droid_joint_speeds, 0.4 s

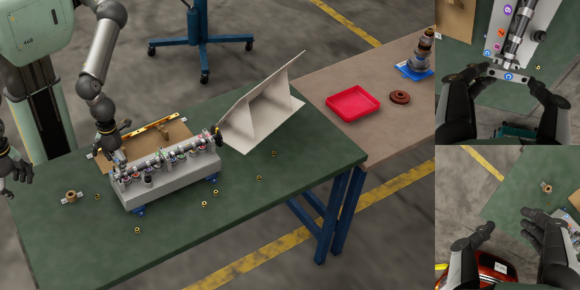R joints 124 47 -129 85 -79 24 3, 574 -377 320, 0 1 -100, -48 88 1, 45, tips 0 -32 145, 23 31 147, 0 31 147, -23 31 147. L joints 103 -13 -122 56 -67 29 -17, 599 -64 203, 1 -1 -100, 100 3 1, 53, tips 0 43 145, 23 -38 147, 0 -27 146, -23 -78 144. Torso joints 855. Base. Camera 1643 -614 1438, -49 49 -72, 71 71 0

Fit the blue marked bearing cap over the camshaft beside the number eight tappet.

[0.00, 0.00, 0.00, 0.00, 0.00, 0.00, 0.00, 0.64, 0.000, 0.000, 0.000, 0.000, 0.000, 0.000, 0.000, 0.000, 0.000, 0.000, 0.000, 0.000, -0.05, -0.04, -0.05, -0.02, 0.06, 0.00, -0.14, 0.70, 0.000, 0.000, 0.000, 0.000, 0.000, 0.000, 0.000, 0.000, 0.000, 0.000, 0.000, 0.000, 0.000, 0.000, 0.000, 0.000]
